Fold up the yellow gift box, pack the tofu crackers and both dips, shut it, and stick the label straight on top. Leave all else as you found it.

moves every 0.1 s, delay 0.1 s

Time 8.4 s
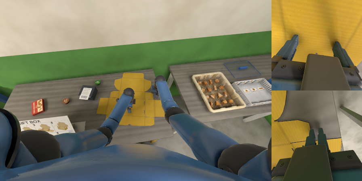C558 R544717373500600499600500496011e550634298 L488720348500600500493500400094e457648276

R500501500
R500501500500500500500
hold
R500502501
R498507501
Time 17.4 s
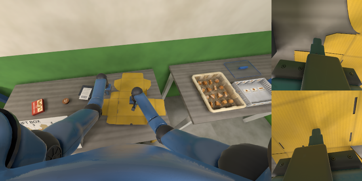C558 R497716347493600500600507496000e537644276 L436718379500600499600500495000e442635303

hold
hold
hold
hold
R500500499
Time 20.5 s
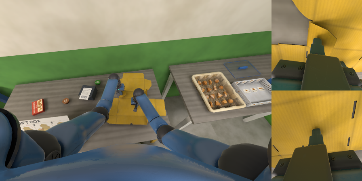C558 R500720347493600500600507498000e538644277 L468716377513599500599487498000e452637300

L498509499
L493491500500500502500
L485476502499500505500
L473473504500500509500
L464480499500500511500
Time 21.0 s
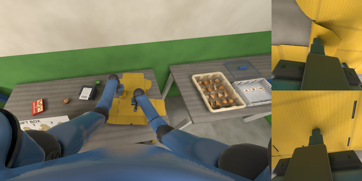C558 R500720347493600500600507498000e538644277 L465714377511599500599489498000e451638300

L467490480499500507500
L474497460499500503500
L479503450500500501500
L483506447
L485508447
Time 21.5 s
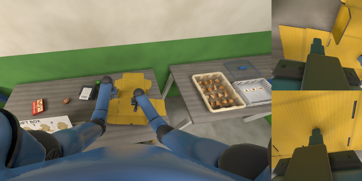C558 R501720347493600500600507498000e538644277 L449709362500600500600500498000e447646283

L485509447
L485510447
L485511448
L485515450
L487517455
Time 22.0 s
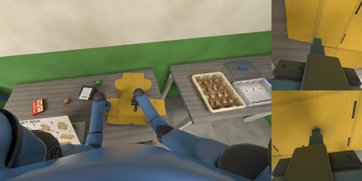C558 R501720347493600500600507498000e538644277 L441713332500600500600500498000e446652253

L493511473
L498504492
hold
hold
hold
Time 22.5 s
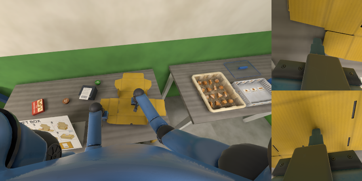C558 R500720347493600500600507498000e538644277 L437718320500600500600500498000e448651241

L500501501
L499502503
hold
hold
hold
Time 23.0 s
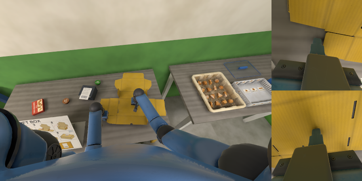C558 R501720347493600500600507498000e538644277 L437718320500600500600500498000e448651242

L504506501
L507512502500501500500
L508509502
L508503501
L506500501
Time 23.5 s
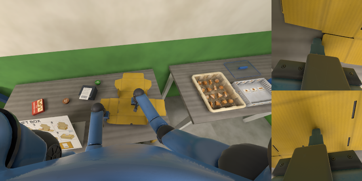C558 R501720347493600500600507498000e538644277 L439721320500600500600500497000e447651242

L505498501
L505492501
L506485501500500498500
L509481501499500491500
L512480500499500484500
